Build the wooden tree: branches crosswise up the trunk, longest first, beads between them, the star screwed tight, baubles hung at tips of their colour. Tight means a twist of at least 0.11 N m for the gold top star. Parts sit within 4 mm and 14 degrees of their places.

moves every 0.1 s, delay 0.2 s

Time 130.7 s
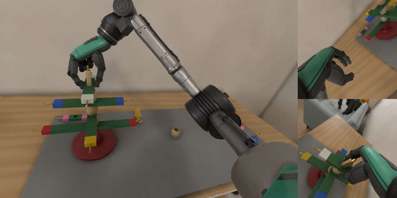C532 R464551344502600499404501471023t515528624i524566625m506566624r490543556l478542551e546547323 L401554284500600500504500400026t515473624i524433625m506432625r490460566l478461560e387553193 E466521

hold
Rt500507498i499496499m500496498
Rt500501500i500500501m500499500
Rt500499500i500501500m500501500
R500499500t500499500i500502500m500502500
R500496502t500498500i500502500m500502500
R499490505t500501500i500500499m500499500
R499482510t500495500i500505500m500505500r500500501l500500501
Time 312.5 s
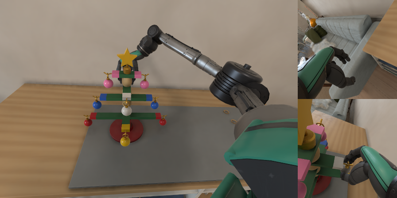C536 R485576384497597475402502518027t516524625i524566625m506565626r490543557l478541552e562541331 L359585255500600499593500463048t515485624i524422625m506422625r490460566l479461560e393545161 E460530

hold
Rt500505499i500498499m500498499
Rt499500500i500499500m500499500
R500500500t500499500i500501500m500501500
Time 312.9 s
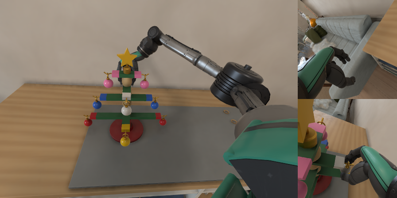C536 R485577384497597475402502518027t516524625i524566625m506565626r490543557l478541552e563542331 L359585255500600499593500463048t515485624i524422625m506422625r490460566l479461560e393545161 E460530

R500499501t500499500i500502500m500502500
R501497504t500498500i500503500m500502500
R502494508t500497500i500503500m500503500
R505489515t500493500i500508500m500510500r500499502l500499502
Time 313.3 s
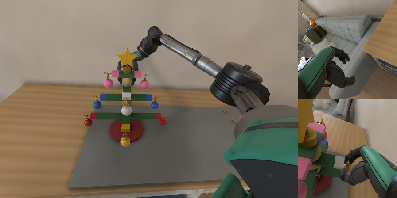C536 R485577384497597475402502518030t515522625i524568625m506567626r490543557l478541552e562542331 L359585255500600499593500463048t515485624i524422625m506422625r490460566l479461560e393545161 E460530

R510485521i500509500m500510500r500500504l500500503
R522481523r500499504l500499504
R534480521i499503500
R543479518r500500502
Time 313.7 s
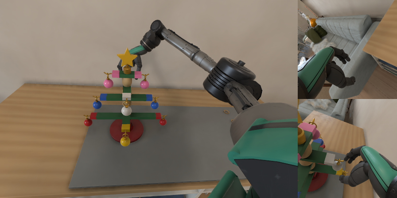C536 R489572391497597475402502518046t515516625i524577625m506577626r490542560l478541554e557540332 L359585255500600499593500463048t515485624i524422625m506422625r490460566l479461560e393545161 E460530

R545480516r500500502l500500502
R536484511r500500502
R523490507r500500502
R511495504r500500502l501500501
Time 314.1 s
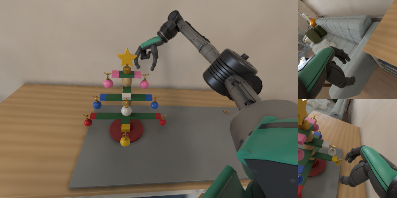C536 R506563399496597475402501518048t515515625i523578625m506578626r490542563l478540557e555535332 L359585255500600499593500463048t515485624i524422625m506422625r490460566l479461560e393545161 E460530

hold
Rr500499501
R500500499r500499501l500499501
hold
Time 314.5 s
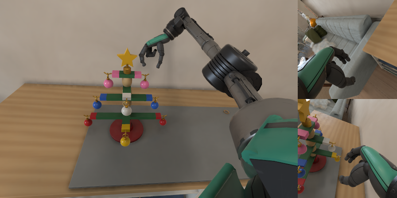C536 R511561400497597475402501518048t515515625i523578625m506578626r490541565l479540559e554532332 L359585255500600499593500463048t515485624i524422625m506422625r490460566l479461560e393545161 E460530

hold
hold
hold
hold
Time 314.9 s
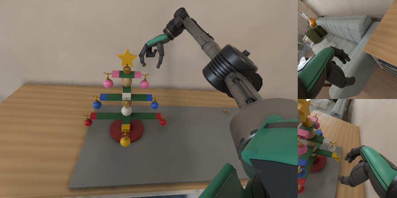C536 R511561400497597475402502518048t515515625i523578625m506578626r490540566l478539559e555533332 L359585255500600499593500463048t515485624i524422625m506422625r490460566l479461560e393545161 E460530

hold
hold
hold
hold
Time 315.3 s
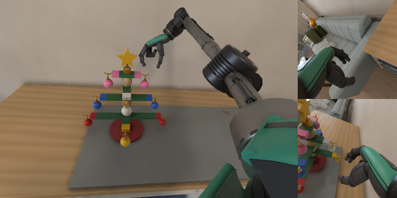C536 R511562400497597475402502518048t515515625i523578625m506578626r490540566l478539559e555533332 L359585255500600499593500463048t515485624i524422625m506422625r490460566l479461560e393545161 E460530

hold
hold
hold
hold
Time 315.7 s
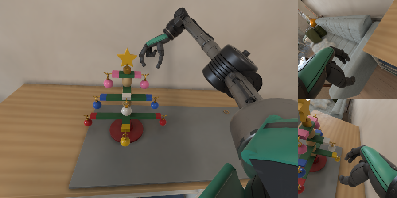C536 R511562400497597475402502518048t515515625i523578625m506578626r490540566l478539559e555533332 L359585255500600499593500463048t515485624i524422625m506422625r490460566l479461560e393545161 E460530

done
